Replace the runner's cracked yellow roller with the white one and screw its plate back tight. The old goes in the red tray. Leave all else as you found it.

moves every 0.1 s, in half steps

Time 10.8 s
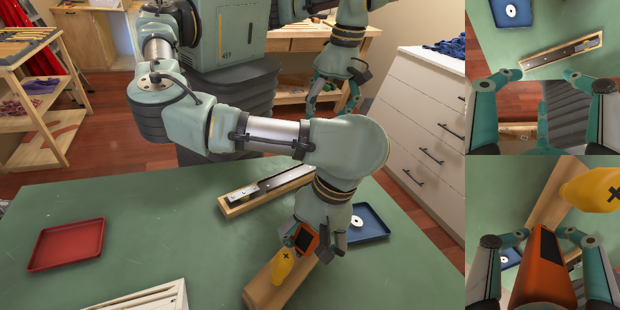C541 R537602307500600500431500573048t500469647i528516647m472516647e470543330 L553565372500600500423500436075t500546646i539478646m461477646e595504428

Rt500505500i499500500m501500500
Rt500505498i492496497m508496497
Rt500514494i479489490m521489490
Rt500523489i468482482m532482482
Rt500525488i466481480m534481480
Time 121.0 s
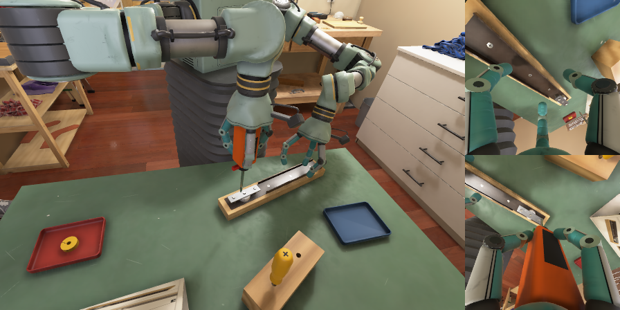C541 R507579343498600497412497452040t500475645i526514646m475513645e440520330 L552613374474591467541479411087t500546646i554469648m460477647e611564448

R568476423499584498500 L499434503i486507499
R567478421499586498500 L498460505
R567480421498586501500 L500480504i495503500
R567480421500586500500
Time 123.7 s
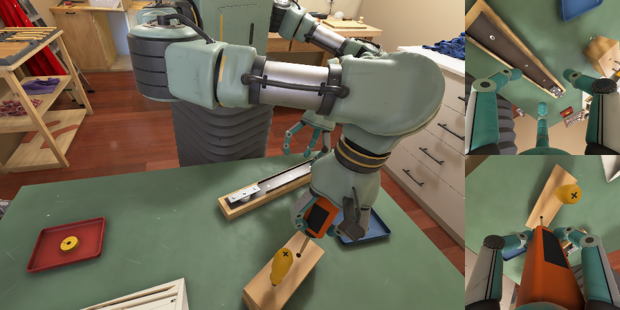C541 R538584306496600501432497573040t500475645i527513646m475514645e474526332 L552605374474591467541479411076t500546647i540477647m460477647e612559447

Ri468485482m531483482
hold
hold
R498510505498504501500
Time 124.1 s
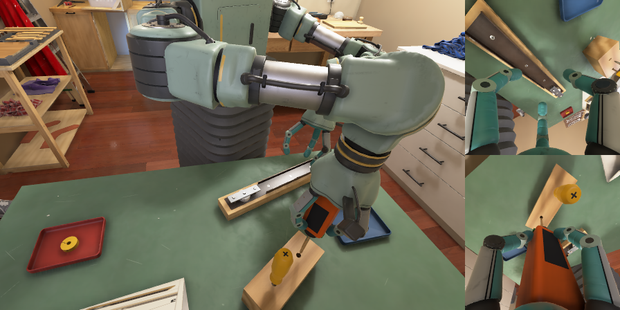C541 R538584306497600501432497573040t500475645i526514646m475514645e474526332 L552605374474591467541479411076t500546647i540477647m460477647e612559447

R499526507498508501500
R499546507498508501500
R500556504
R499562503
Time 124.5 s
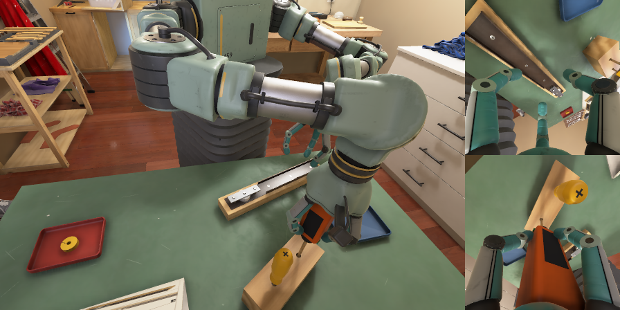C541 R538591307496600500435497576040t500475645i526514646m475514645e473530331 L552605374474591467541479411076t500546647i540477647m460477647e612559447

R499560503
R499550503
R500536504
R498520505
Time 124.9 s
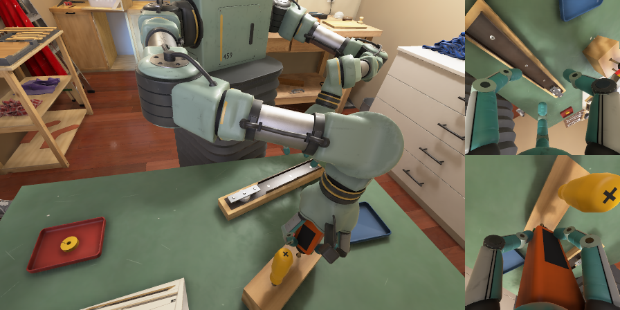C541 R538601307496600500435497576040t500475645i526514646m475514645e474536331 L552605374474591467541479411076t500546647i540477647m460477647e612559447

R500506504t500517493i475487488m525488488
Rt500506498i491495497m509496497
R499496503t500499500i501500500m499500500
Rt500498500i501501500m498501500
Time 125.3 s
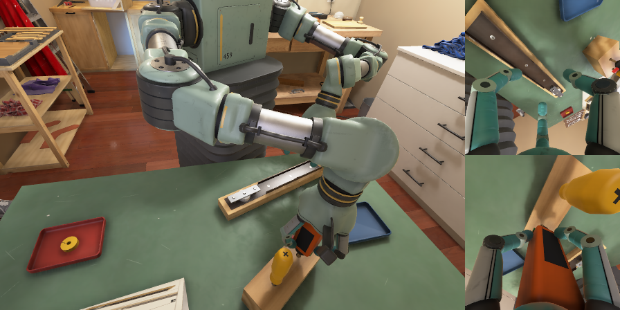C541 R538603307496600500435497576043t500474645i528515646m473514646e474537331 L552605374474591467541479411076t500546647i540477647m460477647e612559447

Rt500497500i502501500m498501500
Rt500496500i503502500m497502500
Rt500488501i509506500m491506500
Rt500488501i507506500
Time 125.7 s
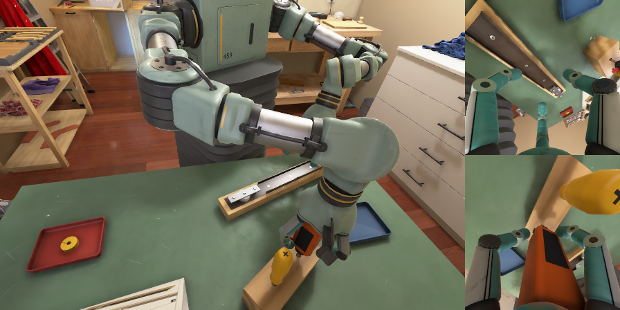C541 R538603307496600500435497576057t500466646i533518646m468518646e474537331 L552605374474591467541479411076t500546647i540477647m460477647e612559447

Rt500490501i505504500m494504501
hold
hold
hold
R499472503
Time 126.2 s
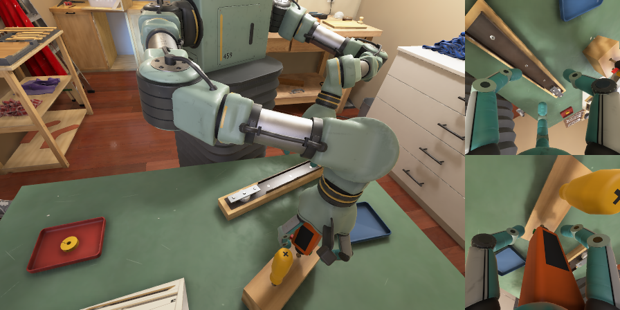C541 R538603307496600500435497576067t500459646i536521646m464520647e474537331 L552605374474591467541479411076t500546647i540477647m460477647e612559447

R499442503
R499406503
R497390503t500495500i504502500m497502500
R498378505t500488500i510506500m491506500
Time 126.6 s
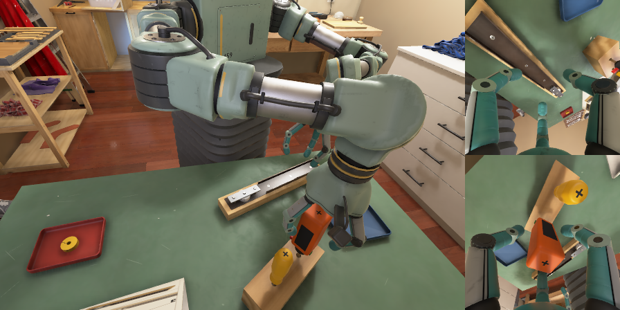C541 R538587307496600500435498576071t500456646i538522646m463521647e473529331 L552605374474591467541479411076t500546647i540477647m460477647e612559447

R495378509m491506500
R483388526
R464406545
R455436555e457470494
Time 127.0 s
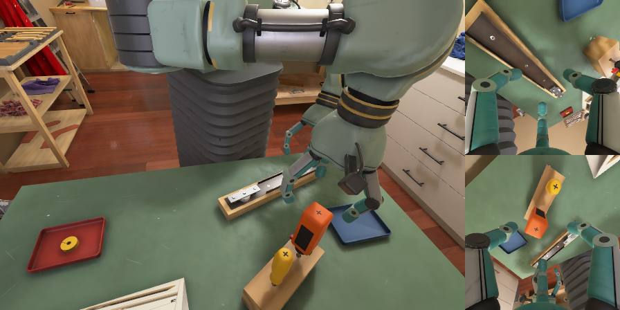C541 R534568312496600500435498576090t500447646i546526646m455526647e470517332 L552605374474591467541479411076t500546647i540477647m460477647e612559447

R458462550e458490493
R472484533
hold
hold
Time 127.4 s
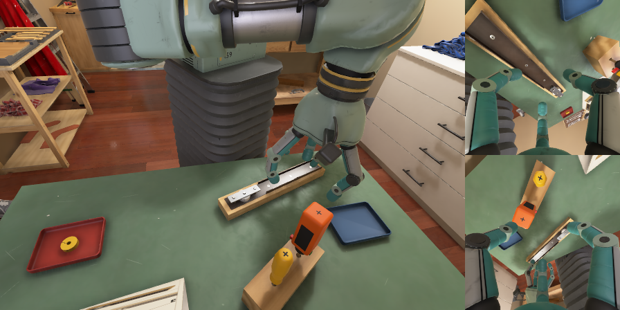C541 R529565317496600500435498576090t500447646i546526646m455526647e463515331 L552605374474591467541479411076t500546647i540477647m460477647e612559447

hold
hold
hold
hold
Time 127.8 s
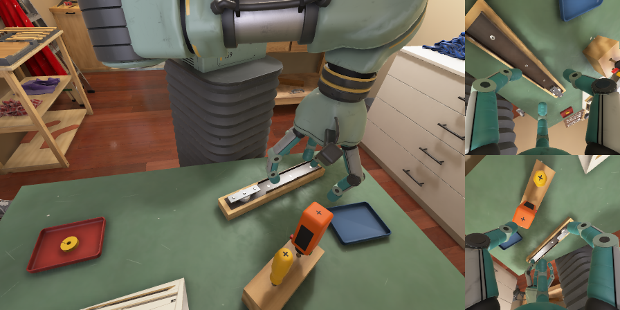C541 R530565317496600500435497576090t500447646i546526646m455526647e463515331 L552605374474591467541479411076t500546647i540477647m460477647e612559447

hold
hold
hold
hold
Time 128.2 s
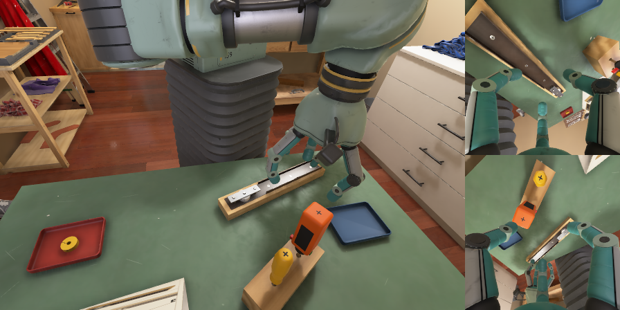C541 R530565317496600500435497576090t500447646i546526646m455526647e463515331 L552605374474591467541479411076t500546647i540477647m460477647e612559447

done
